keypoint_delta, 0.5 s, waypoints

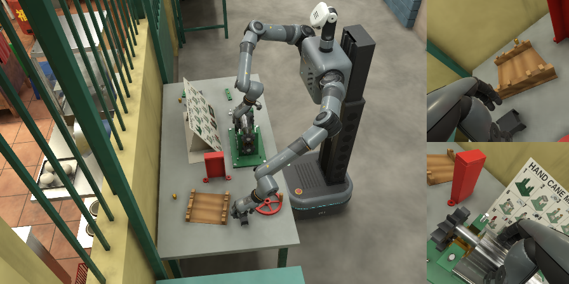R 45 1372 1400, 25 97 5, -97 25 -7, 47, tips 17 14 124, 26 77 125, 6 77 125, -15 78 121. L 6 1480 933, -1 100 0, 99 1 16, 50, tips 17 -14 124, 27 -80 125, 6 -80 125, -13 -40 67. Base. Camera 1547, -7 73 68, 100 9 0

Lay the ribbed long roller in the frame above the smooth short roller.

R501518500485503500513496502t505550481i497469491m500481494r500492498 L501499500495500500504500501t500500500i500500500m500500500r500500499 B500500500
